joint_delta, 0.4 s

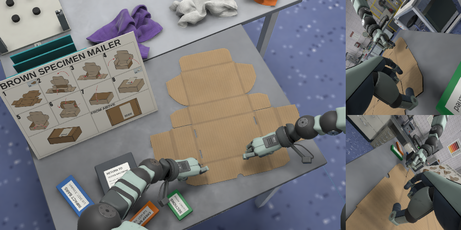R joints 100 36 38 106 -9 -15 -107, 421 -42 24, 3 30 -95, 4 95 31, 23, tips 13 15 91, 13 64 91, 5 37 62, -8 34 56. L joints 109 46 29 106 -1 -26 -115, 421 154 20, 1 -18 -98, -3 98 -18, 23, tips 13 -15 90, 14 -64 91, 5 -37 62, -8 -34 55. Torso joints 696. Base. Camera 104 294 1287, 39 -10 -92, -29 -96 -2

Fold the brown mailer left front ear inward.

R499499500499500498500501t500500500i500500500m500500500r500500500 L501499499502501505499501t500500500i500500500m500500500r501500500 B500500500
